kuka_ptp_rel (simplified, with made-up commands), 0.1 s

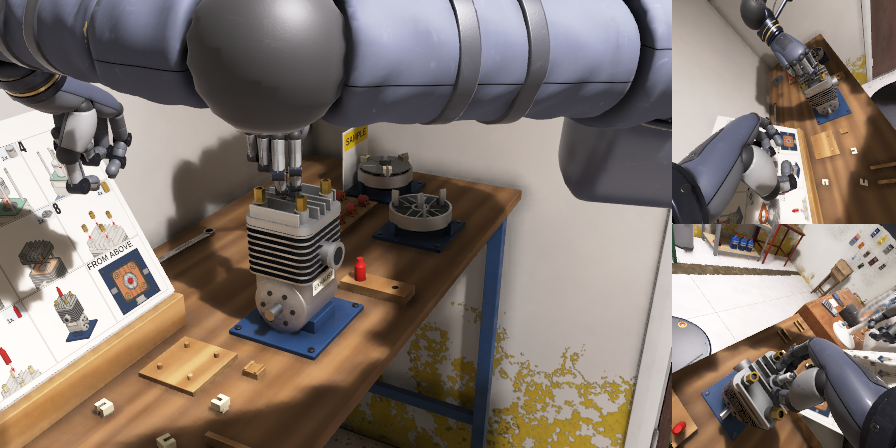R joints 98 33 -108 99 122 -47 -48, 469 -26 1017, 0 -1 -100, -16 99 -1, 23, tips 15 27 125, 23 66 125, 6 65 125, -10 41 66, -22 39 60. L joints 98 43 -99 69 130 -73 -68, 599 211 1093, 0 0 -100, -2 100 0, 12, tips 17 -28 106, 17 -67 108, 7 -43 74, -10 -40 66, -22 -39 59. Torso joints 753. Base. Camera 176 841 1380, 24 -88 -42, -97 -25 -1

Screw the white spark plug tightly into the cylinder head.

R: PTP_REL {A1 -2.18, A2 -3.31, A3 2.74, A4 -5.51, A5 1.97, A6 -9.27, A7 -11.53}
R: GRIP(23.6)
L: PTP_REL {A1 -0.01, A2 0.05, A3 0.02, A4 -0.02, A5 0.03, A6 -0.04, A7 -0.07}
L: GRIP(12.7)
